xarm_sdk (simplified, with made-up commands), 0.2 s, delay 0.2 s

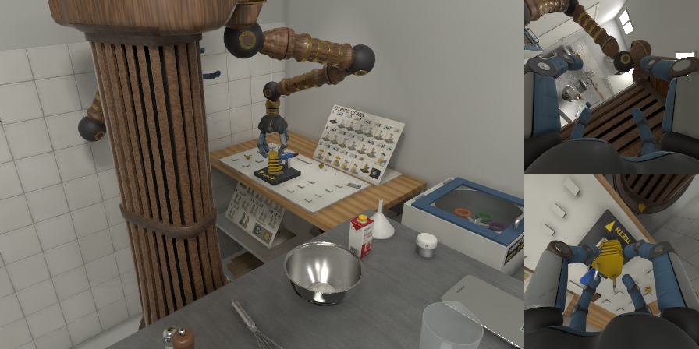R 441 -139 1002, 0 0 -100, 36 93 -1, 69, tips 0 -44 179, 45 0 180, 0 44 179, -44 0 179. L 258 93 1388, -25 -92 30, 38 19 90, 138, tips 0 79 179, 78 0 179, 0 -79 179, -78 0 179. Base. Camera -1034 -995 1714, 76 48 -44, 52 -85 -2
right.set_servo_cartesian([441.2, -139.5, 1002.3, -179.7, 0.0, 158.9])
right.set_gripper_position(301)
right.move_thumb(0.0, -44.4, 179.3)
right.move_index(45.0, -0.5, 179.5)
right.move_middle(0.1, 44.4, 179.1)
right.move_ring(-44.5, -0.2, 179.1)
left.set_servo_cartesian([258.1, 93.0, 1387.6, 71.5, 17.7, -21.1])
left.set_gripper_position(600)
left.move_thumb(0.0, 78.9, 179.0)
left.move_index(78.2, 0.0, 178.7)
left.move_middle(0.0, -78.6, 178.9)
left.move_ring(-78.2, 0.0, 178.7)
base.move(0.0, 0.0, 0.0)

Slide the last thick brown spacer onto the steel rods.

right.set_servo_cartesian([444.5, -139.3, 1059.2, -179.8, 0.1, 158.3])
right.set_gripper_position(251)
right.move_thumb(0.0, -38.9, 178.3)
right.move_index(38.1, 0.1, 178.6)
right.move_middle(0.1, 39.8, 178.1)
right.move_ring(-39.3, -0.2, 178.2)
left.set_servo_cartesian([257.9, 93.2, 1387.7, 71.4, 17.7, -21.1])
left.set_gripper_position(601)
left.move_thumb(0.0, 78.6, 179.0)
left.move_index(78.6, 0.0, 178.7)
left.move_middle(0.0, -78.5, 178.7)
left.move_ring(-78.6, 0.0, 178.7)
